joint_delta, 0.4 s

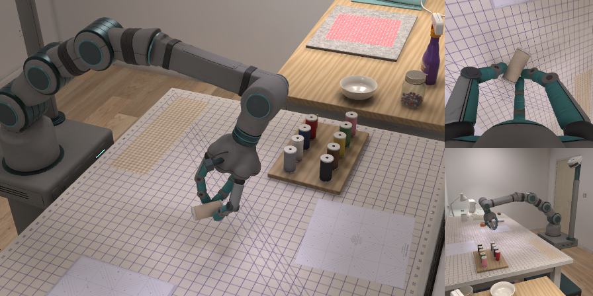R joints -2 46 2 54 -11 99 -133, 638 -102 111, -35 -20 -92, -69 72 11, 24, tips 0 -38 181, 10 9 179, -11 8 179. Camera 1133 -1089 1018, -35 74 -57, 91 41 -3

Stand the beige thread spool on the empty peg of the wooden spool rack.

R492502496493502509509485t500523490i496484494m505485494
